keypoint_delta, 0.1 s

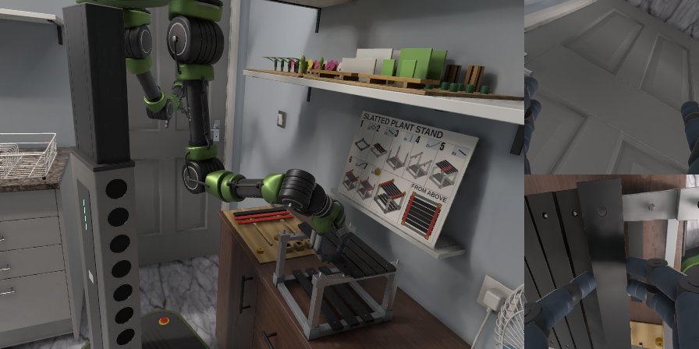R 225 461 766, 26 96 13, -90 29 -33, 25, tips 0 -22 145, 12 20 146, -12 20 146. L -469 360 1947, 1 88 48, -74 33 -59, 126, tips 0 75 145, 12 -74 147, -12 -74 147. Base. Camera 1471, 3 32 95, 100 -8 0

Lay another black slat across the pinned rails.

R499506502486504491512495501t500514495i500490497m500490496 L500500500 B500500500
